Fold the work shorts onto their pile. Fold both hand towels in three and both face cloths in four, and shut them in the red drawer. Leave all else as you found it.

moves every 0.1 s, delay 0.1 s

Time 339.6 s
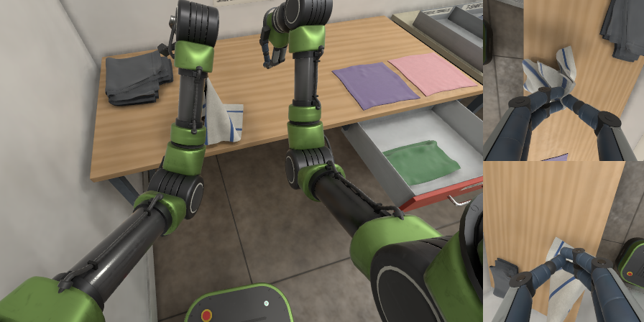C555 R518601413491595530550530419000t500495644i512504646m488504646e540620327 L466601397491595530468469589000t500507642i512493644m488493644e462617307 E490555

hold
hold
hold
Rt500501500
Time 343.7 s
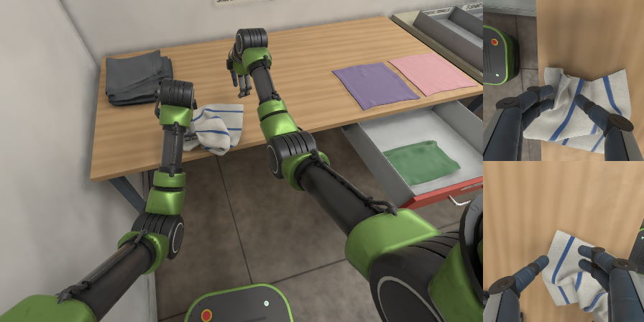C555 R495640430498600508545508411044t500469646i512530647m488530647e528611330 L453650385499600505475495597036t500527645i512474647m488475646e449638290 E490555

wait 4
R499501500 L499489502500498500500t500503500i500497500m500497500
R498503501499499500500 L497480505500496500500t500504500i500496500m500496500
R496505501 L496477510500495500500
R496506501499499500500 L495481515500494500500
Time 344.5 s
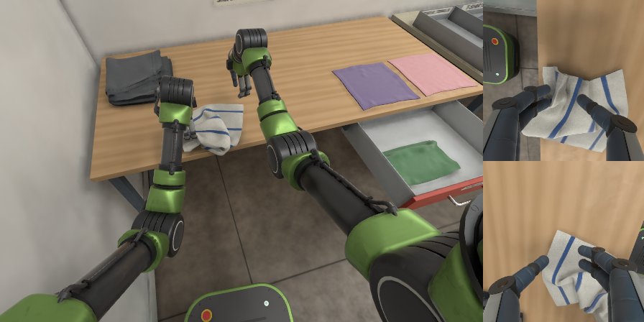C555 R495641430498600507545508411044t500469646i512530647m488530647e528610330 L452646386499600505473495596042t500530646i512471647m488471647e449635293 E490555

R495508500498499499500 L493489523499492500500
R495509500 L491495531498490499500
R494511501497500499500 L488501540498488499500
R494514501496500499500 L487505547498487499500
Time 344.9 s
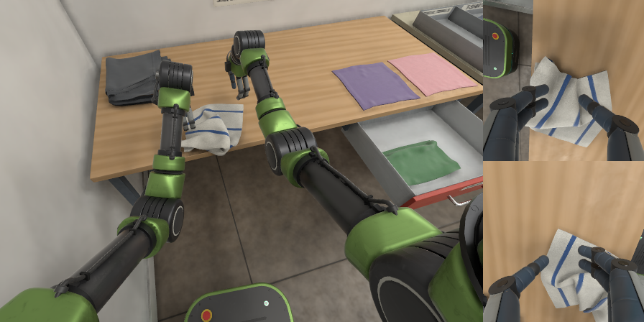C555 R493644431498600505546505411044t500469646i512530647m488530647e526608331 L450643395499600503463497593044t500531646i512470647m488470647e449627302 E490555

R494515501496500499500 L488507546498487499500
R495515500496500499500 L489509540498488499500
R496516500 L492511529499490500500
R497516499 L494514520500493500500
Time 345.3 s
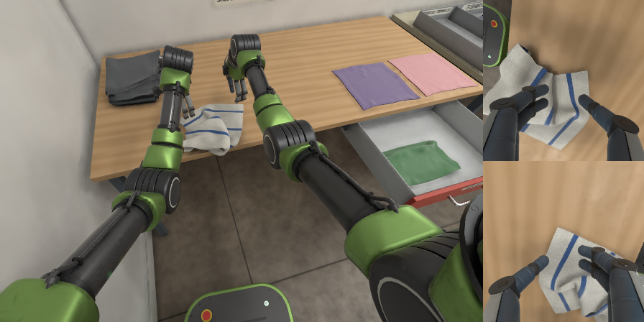C555 R492649431500600500546500411044t500469646i512530647m488530647e525603333 L446646409500600499450501587044t500531646i512470647m488470647e448613312 E490555

R497517499 L496519513501496500500
R498518499 L497524509501497500500
R498519499 L499529506501497500500
R499519499 L499530504501497500500
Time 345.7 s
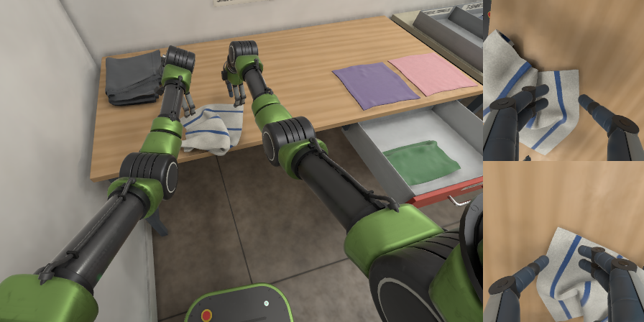C555 R491656432500600500546500411044t500469646i512530647m488530647e525602333 L445653415500600499446501584044t500531646i512470647m488470647e448609314 E490555

R499513498 L500522501
R500506498
R500501498
hold
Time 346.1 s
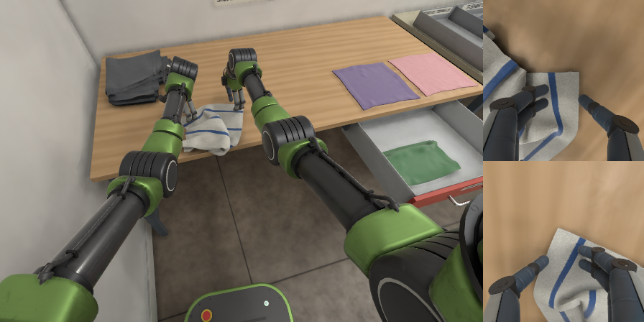C555 R490660432500600500546500411044t500469646i512530647m488530647e525602333 L444660415500600500444500583044t500531646i512470647m488470647e448609314 E490555

L500499499
hold
hold
hold
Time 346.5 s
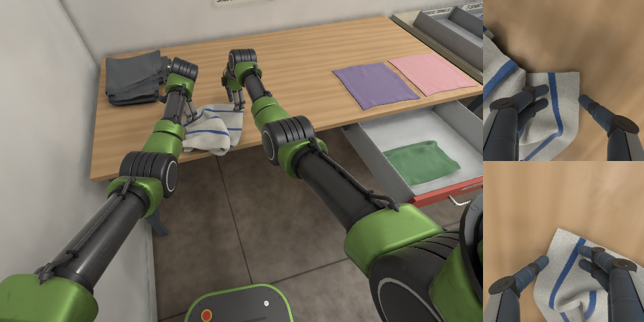C555 R490660432500600500546500411044t500469646i512530647m488530647e525602333 L445660416500600500444500583044t500531646i512470647m488470647e448609314 E490555

hold
hold
R501498497
hold
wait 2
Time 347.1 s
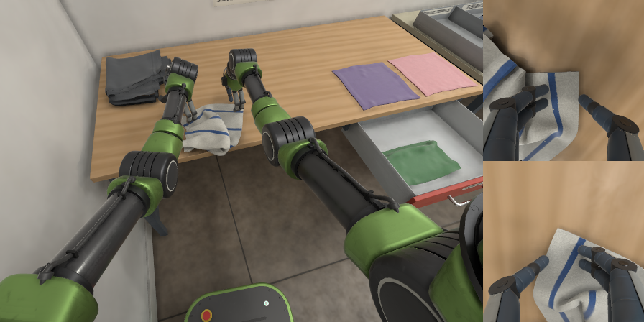C555 R490660432500600500546500411044t500469646i512530647m488530647e525603333 L444660416500600500444500583044t500531646i512470647m488470647e448609314 E490555

R500499497 L499499498
R500501497 L499501497
R500504497 L499503497
R500505497 L500505498
R500506497 L500505498
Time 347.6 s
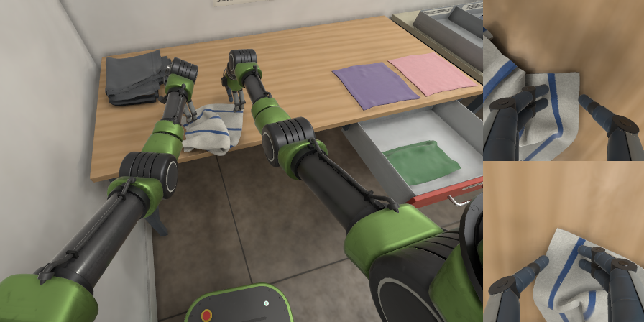C555 R490661432500600500546500411044t500469646i512530647m488530647e525603333 L444661415500600500444500583044t500531646i512470647m488470647e448610314 E490555

R500505497 L500505498
R500505497 L500504498
R501505497 L500504498
R501505498 L500504499
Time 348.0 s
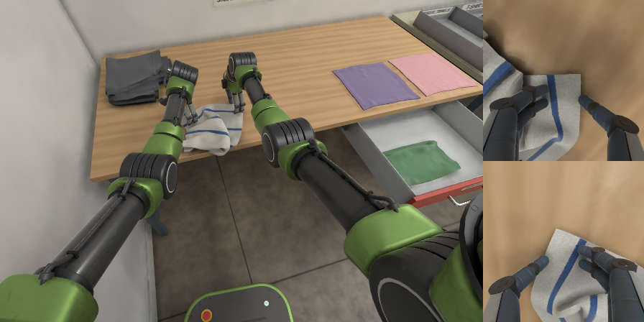C555 R490663431500600500546500411044t500469646i512530647m488530647e525603333 L444663415500600500444500583044t500531646i512470647m488470647e448610314 E490555

R501505498 L500505499
R500499498 L500499498
hold
hold
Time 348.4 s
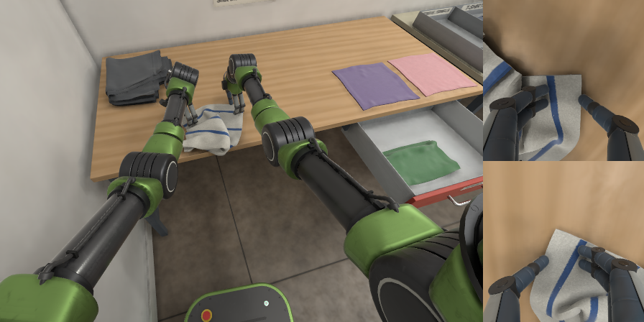C555 R490664432500600500546500411044t500469646i512530647m488530647e525603334 L444664416500600500444500583044t500531646i512470647m488470646e448610315 E490555

L500499499
hold
hold
hold
R501500498 L500500499
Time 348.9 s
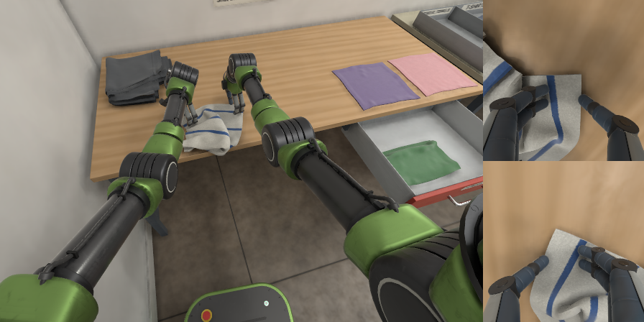C555 R490663432500600500546500411044t500469646i512530647m488530647e525603333 L444664415500600500444500583044t500531646i512470647m488470646e448610314 E490555

R501501498t500500499 L500501499m500500501
R501502498
L500502498
Rt500499500
R500502498t500500501i500499500m500499500 Lt500498500i500501500m500502500
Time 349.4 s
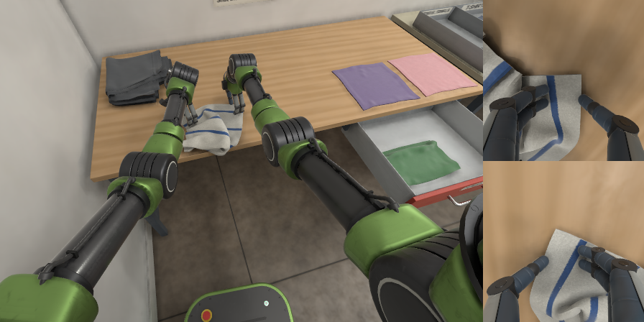C555 R490664432500600500546500411044t500469645i512530646m488530646e525603334 L444664416500600500444500583044t500531646i512470647m488470647e448609315 E490555

R500503498t500505499i500496499m500496499 L500503499t500495499i500504499m500505499
Rt500515496i500488497m500488497 Lt500487497i500510498m500511498
Rt500523492i500481495m500481495 Lt500481494i500515497m500516496
Rt500519494i500484496m500484496 L499502499
Rt500508499i500491499m500491499 Lt500495499i500506499m500506499
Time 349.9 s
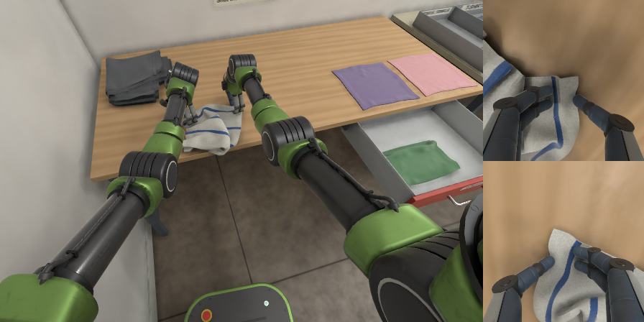C555 R490664432500600500546500411013t500487640i512516643m488516643e524603334 L444664416500600500444500583017t500516641i512481644m488482644e448609315 E490555

R501500498t500499503i500498502m500498502 L499501498t500502502i500501501m500501501
R501501498t500495504i500501503m500501503 Lt500505503i500498502m500498502
R501502498t500495503i500502502m500502502 L500502498t500504503m500498502
R501503498t500496503i500503502 Lt500503502i500497502
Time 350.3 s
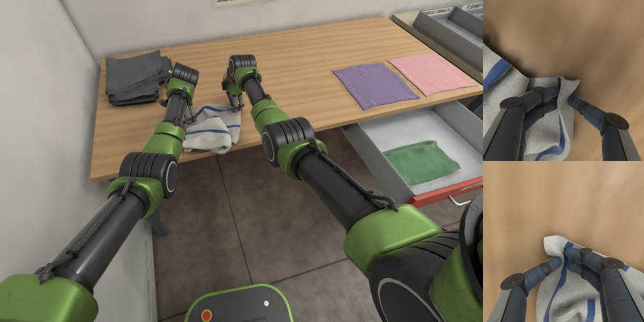C555 R490664432500600500546500411007t500488642i512512644m488512644e524603334 L444664416500600500444500583014t500516643i512484644m488485644e448609315 E490555

Rt500496502m500502502 L500503498t500502502m500497502
R501503498500500499500i500503502m500503502 Lt500502501
Ri500503502
Rt500496502i500504502m500504502 L499504498i500496501
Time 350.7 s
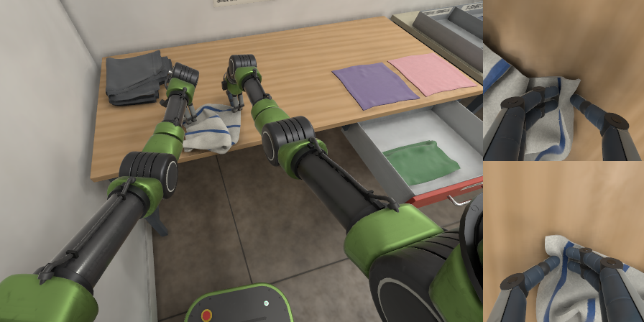C555 R490664432500600500546500411010t500486643i512512644m488512645e524602334 L444664416500600500444500583017t500519645i512484645m488485645e448609315 E490555

Rt500493502i500508502m500508502 Lt500504501i500494502m500494502
Rt500490502i500511502m500511502 Lt500506501i500492502m500491502
Rt500490502i500511502m500511502 L500503498i500492502m500491502
Rt500491501i500511501m500511501 Li500491502m500490502
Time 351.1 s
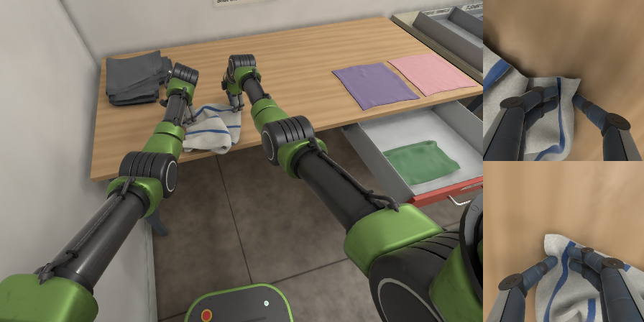C555 R490664432500600500546500411020t500480645i512517645m488517645e524602334 L444664416500600500444500583024t500523646i512482645m488483645e448609315 E490555

R501503497t500492501i500510501m500510501 Li500491502m500490502
Ri500509502m500509502 Li500491502m500490502
Rt500498501i500504502m500505502 Lt500498500i500495502m500495502
Rt500505499i500498500m500498500 Lt500496499i500500501m500500501
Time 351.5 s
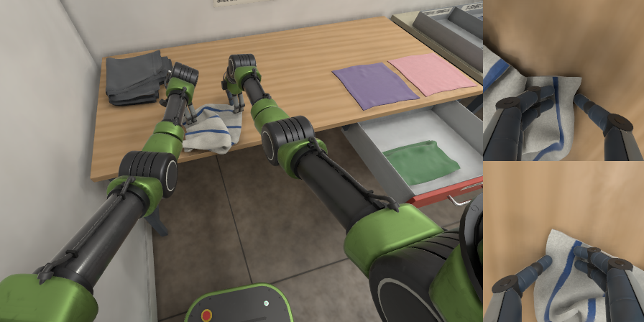C555 R490664432500600500546500411034t500473645i512525646m488525646e524602334 L444664416500600500444500583031t500525646i512477646m488477646e448609315 E490555

Rt500516495i500489497m500489497 Lt500492497i500505499m500505499
R501503497t500524490i500482494m500482494 Lt500489496i500508498m500507498
Rt500520492i500483495m500483495 Lm500506499
R500501499t500512495i500488497m500488497 Lt500489496i500509498m500509498
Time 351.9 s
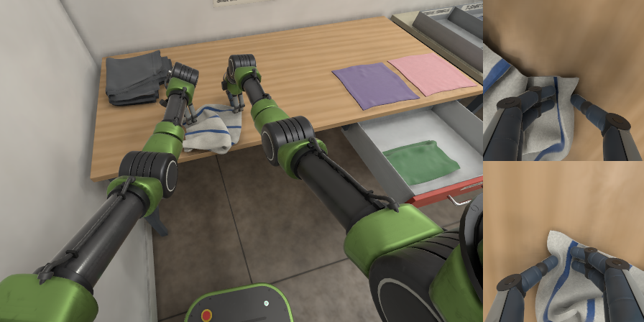C555 R490665432501600500546500411003t500492639i512512642m488512642e524603334 L444664416500600500444500583016t500515643i512482644m488482644e448609315 E490555

R500500499t500503501i500495500m500495500 Lt500491497i500508499m500508499
R500501498t500500502i500499501m500498501 Lt500495499
R500502498t500497503i500501501m500500501 Lt500499501i500502500m500502501
R500503498t500496504i500502502m500501502 Lt500501502i500501501m500499502
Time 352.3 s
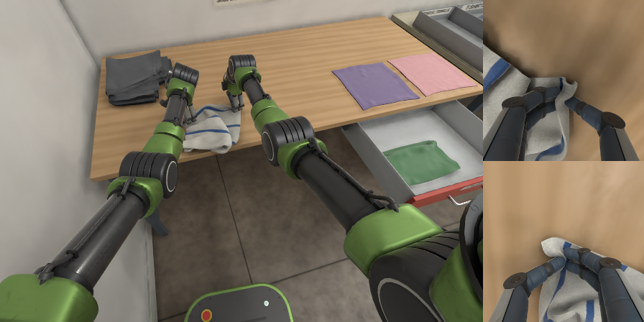C555 R490664432500600500546500411000t500493640i512509643m488510643e524603334 L444664416500600500444500583006t500510642i512487644m488488644e448609315 E490555

Rt500495503i500503502m500502502 L499503499t500502502i500499502m500498502
Rt500495503i500503502m500503502 Lt500503502
Ri500503502m500502502
Ri500503502m500503502 Li500499501m500498501
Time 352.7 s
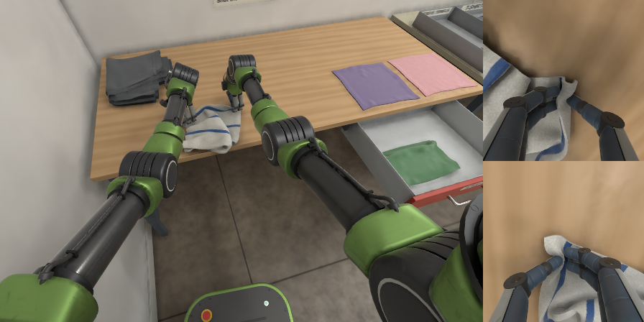C555 R490664432500600500546500411004t500489643i512510645m488511645e524602334 L444664416500600500444500583010t500514645i512486645m488487645e448609315 E490555

Rt500495502i500505502m500504502 Lt500503501i500498501m500497502
Rt500493502i500506502m500506502 Lt500504501i500497501m500496502
R500503498t500493502i500507502 Lt500504501
Rt500493502i500507502m500507502 Li500496502m500495502
Rt500497502i500503502m500503502 Lt500499500i500498502m500498502
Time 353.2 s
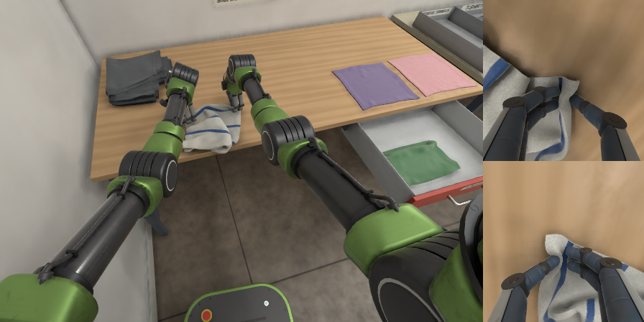C555 R490664432500600500546500411011t500485645i512514645m488513645e524602334 L444664416500600500444500583015t500518646i512485645m488486645e448609315 E490555

Rt500502501i500498501m500498501 L500503497t500495500i500502501m500502501
Rt500503501 Li500503501
R501504497t500504501i500497501m500497501 Lt500495500i500503501m500503501
Rt500505500i500496501m500496501 L499504499t500495500i500504501m500503501
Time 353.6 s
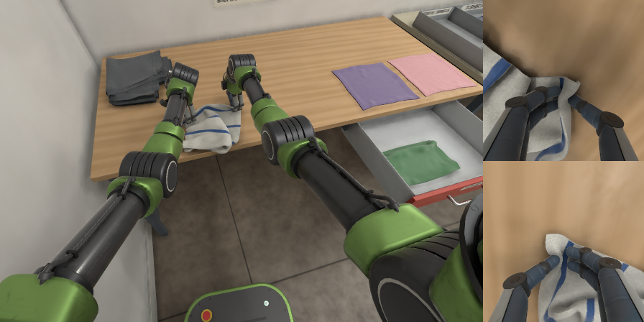C555 R490664432500600501546500411008t500487646i512512646m488512646e524602334 L444664416500600500444500583008t500514646i512488646m488489646e448609315 E490555

R501504497t500506499i500496500m500495500 Lt500494500m500503501
R500504498t500506500i500495500m500494500 L499504499t500494499i500505500m500505500
Rt500505500i500495500m500494500 Lt500493499i500501500m500501500
Rt500501500i500495500m500499500 L499504499t500490496i500507498m500506498
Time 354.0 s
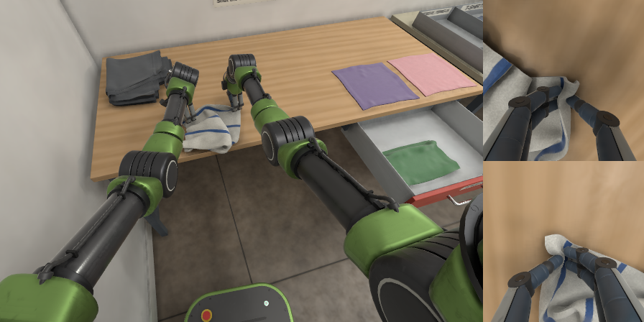C555 R490664432500600500546500411000t500491646i512508647m488509648e524602334 L444664416500600500444500583005t500511647i512489647m488489647e448609316 E490555

R500504498i500494499 Lt500481490i500515494m500514494
Ri500493499 Lt500474484i500522490m500521490
R500503498t500509496i500494497m500493497 Lt500475485i500521490
Rt500518491i500487493m500485494 L499503498
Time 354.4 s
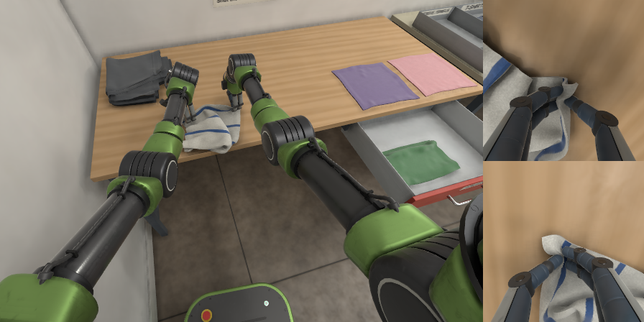C555 R490663432500600500546500411000t500491646i512506647m488509647e524602334 L444664416500600500444500583000t500507645i512491646m488490646e448609315 E490555

Rt500526485i500481489m500479490
Rt500526485m500479490
Ri500481490
hold
hold
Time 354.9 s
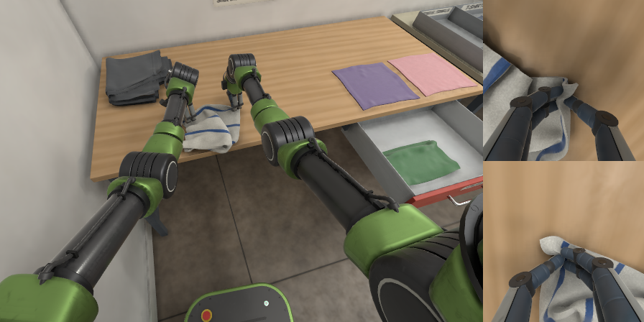C555 R490664432500600500546500411000t500492645i512504646m488507646e524603334 L444664416500600500444500583000t500507645i512491646m488491646e448609315 E490555

R501503498
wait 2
R500497498t500523486i500484492m500482491
R500493498t500509494i500497497m500494496
R500491498t500486500i500519501m500515500
R500490498t500475502i500526502m500520500
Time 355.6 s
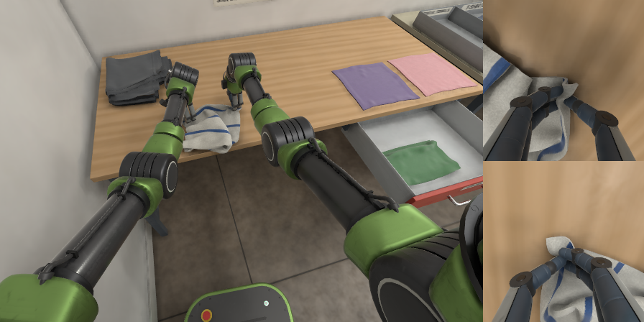C555 R490662432500600500546500411000t500494643i512505644m488509645e524603333 L444664416500600500444500583000t500507645i512491646m488490646e448609315 E490555

R500492498t500472503i500523502m500524501
R500494497i500517501m500517501
R500496497m500509500
R500497496
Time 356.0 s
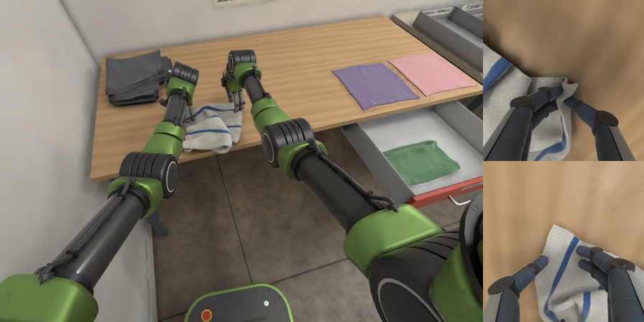C555 R490660431500600500546500411048t500467646i512531647m488532647e524604333 L444664416500600500444500583000t500507645i512491646m488491646e448609315 E490555

R500498496
R500497495
R500498495
R500498494
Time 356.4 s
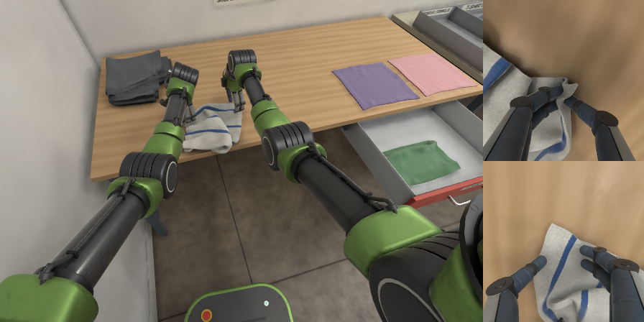C555 R490660430500600500546500411050t500466646i512532647m488533647e525606332 L444664416500600500444500583000t500507645i512491646m488491646e448609315 E490555

hold
hold
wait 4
R500500500
hold
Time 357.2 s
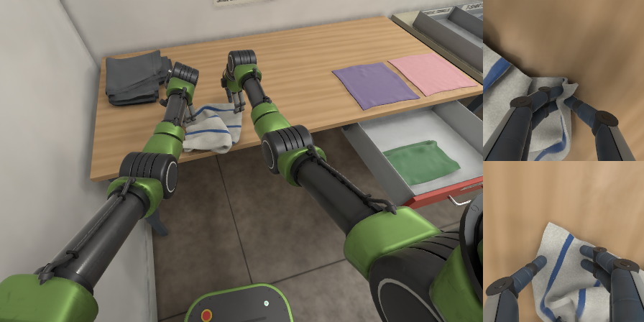C555 R490659429500600500546500411050t500466646i512533647m488533647e525607331 L444664416500600500444500583000t500507645i512491646m488491646e448609315 E490555

hold
hold
R499500499
R499502499
R498504498
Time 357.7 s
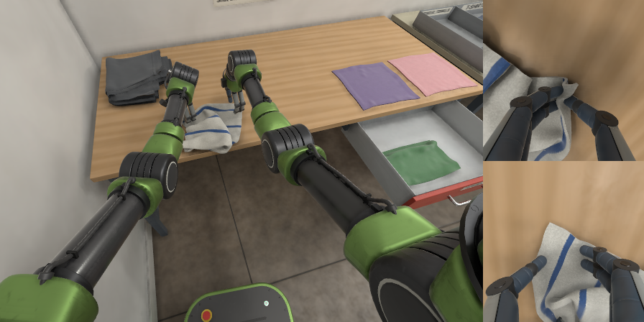C555 R490660430500600500546500411050t500466646i512533647m488533647e524607332 L444664416500600500444500583000t500507645i512491646m488491646e448609315 E490555

R497505498
R497506498
R498506498
R499506498
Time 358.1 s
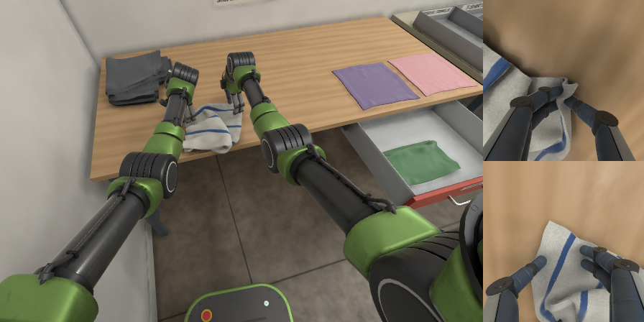C555 R489662430500600500546500411050t500466646i512533647m488533647e524606331 L444664416500600500444500583000t500507645i512491646m488491646e448609315 E490555

R499505498
R500505499500499501500
R500505499
R500505499
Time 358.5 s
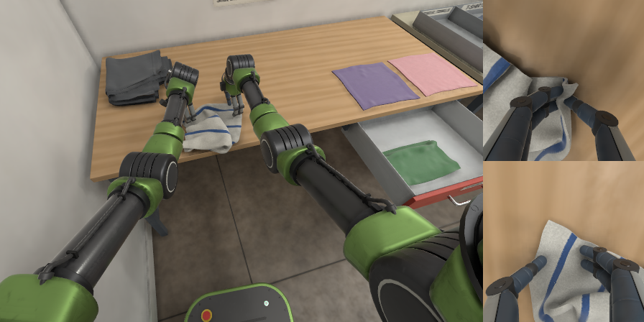C555 R489664430500600500546500411050t500466646i512533647m488533647e524606332 L444664416500600500444500583000t500507645i512491646m488491646e448609315 E490555

R500506498
R500499499m500499500 L500500499
hold
hold
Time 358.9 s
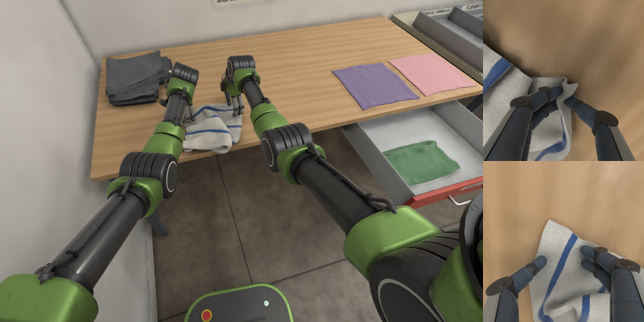C555 R489664430500600500547500412050t500466646i512533647m488533646e524606332 L444664416500600500444500583000t500507645i512492646m488491646e448609315 E490555

hold
hold
hold
R500501498
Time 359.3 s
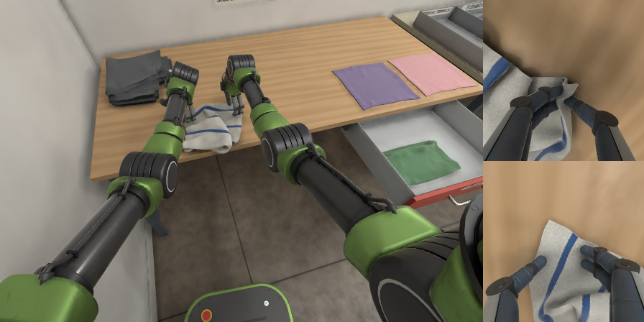C555 R489664430500600500547500412050t500466646i512533647m488533647e524606332 L445664416500600500444500583000t500507645i512492646m488491646e448609315 E490555

Rm500499501
R500502498
hold
R500503498t500504499i500497499m500497499
Rt500512497i500491498m500491498
Rt500519495i500485497m500485497
Rt500517495i500486497m500485497
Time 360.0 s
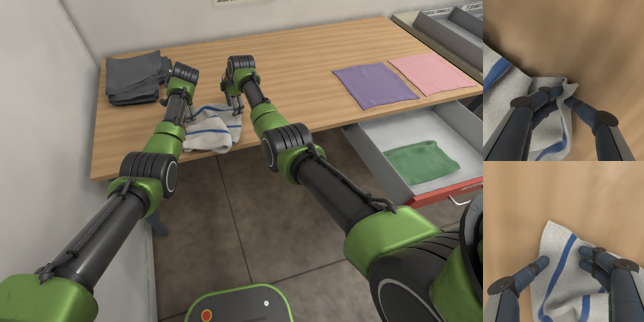C555 R489664430500600500547500412032t500477643i512526645m488526645e524606332 L445664416500600500444500583000t500507645i512492646m488491646e448609315 E490555

Rt500513497i500488498m500487498
Rt500505500i500494500m500494499
R500501499t500499502i500498501m500498501
R500502498t500497503i500501502
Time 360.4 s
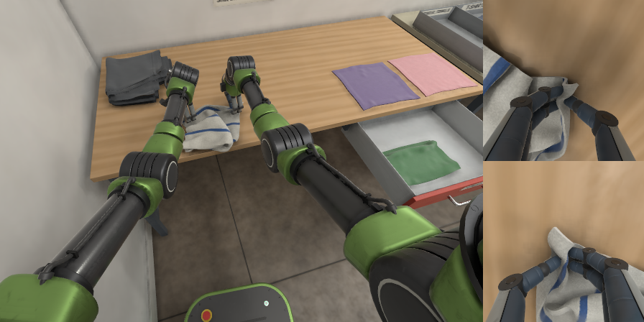C555 R489664430500600500547500412012t500487642i512516644m488516644e524606332 L445664416500600500444500583000t500507645i512492646m488491646e448609315 E490555

Rt500496503m500501502
Ri500502502
R501503498t500497502
Rm500502501
Rt500497501i500503501
Rt500494501i500505501m500505501
Rt500491502i500508502m500508502
R501503498t500491502i500509502m500509502
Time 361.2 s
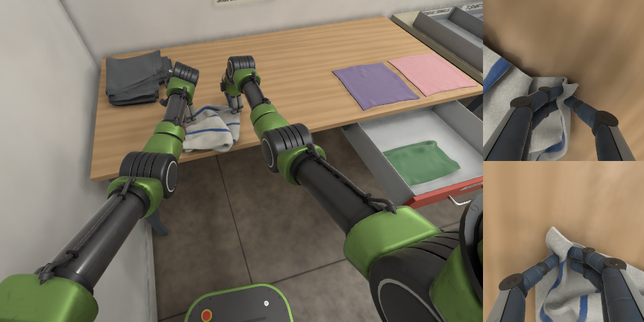C555 R489664430499600500547501412018t500482644i512517645m488517645e524606332 L445664416500600500444500583000t500507645i512492646m488491646e448609315 E490555

Rt500492501i500509502m500509502
Rt500493501i500508502m500508502
Rt500494500i500508501m500507501
Ri500507501m500507501
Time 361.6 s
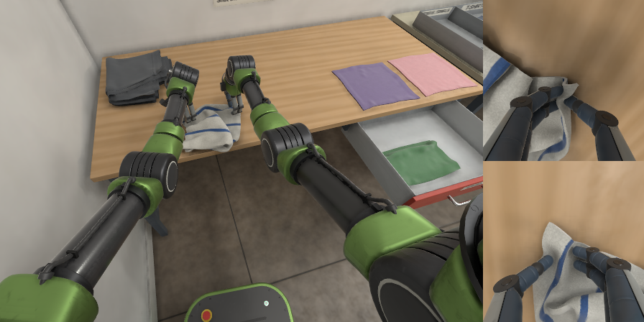C555 R489664430499600500547501411031t500474645i512523646m488523646e524606332 L445664416500600500444500583000t500507645i512492646m488491646e448609315 E490555

R501503497t500502499i500500501m500499500
Rt500511498i500492499m500492499
Rt500520494i500485496m500485496
Rt500523491i500481494m500482494
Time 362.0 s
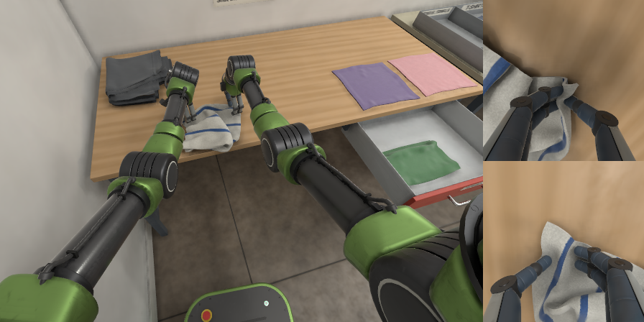C555 R489664430500600500547500412025t500479644i512521645m488520645e524606332 L445664416500600500444500583000t500507645i512492646m488491646e448609315 E490555

Rt500518493i500485495m500485495
R500501499t500507499i500493499m500492499
R500501499t500501502i500498501m500498501
R500502498t500498502i500500501m500499501
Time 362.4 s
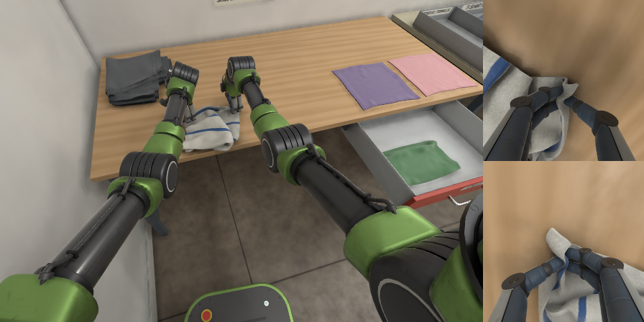C555 R489665430500600500547500412001t500492640i512510643m488510643e524606332 L445664416500600500444500583000t500507645i512492646m488491646e448609315 E490555

Rt500497502i500500501m500500501
Rt500496502i500501501m500501501
Ri500502502
Rt500495502i500504502m500503502
Rt500496502
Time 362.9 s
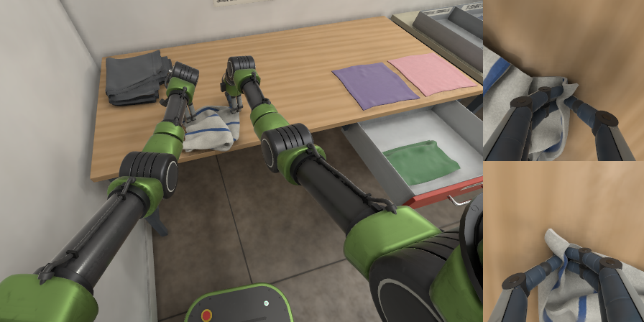C555 R489664430499600500547500412006t500488643i512511644m488511644e524606332 L444664416500600500444500583000t500507645i512492646m488491646e448609315 E490555

Rt500500501i500501501m500501501
Rt500504499i500499500m500498500
Ri500498500
Rt500510496i500494498m500493498
Rt500517492i500488496m500487495
